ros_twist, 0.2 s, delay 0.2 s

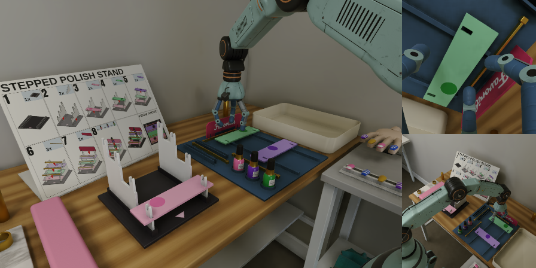R 598 -158 75, -1 0 -100, 99 14 -1, 64, tips 0 -59 147, 26 15 147, -26 16 146. Base. Camera -47 385 393, 77 -50 -40, -54 -84 1

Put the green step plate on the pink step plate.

twist: {linear: {x: 0.031, y: -0.068, z: -0.104}, angular: {x: 0.00, y: 0.00, z: 0.00}}
gripper: {position: 0.064}
thumb: {thumb_x: 0.000, thumb_y: 0.000, thumb_z: 0.000}
index: {index_x: 0.000, index_y: 0.000, index_z: 0.000}
middle: {middle_x: 0.000, middle_y: 0.000, middle_z: 0.000}
cmd_vel: {linear: {x: 0.000, y: 0.000}, angular: {z: 0.00}}
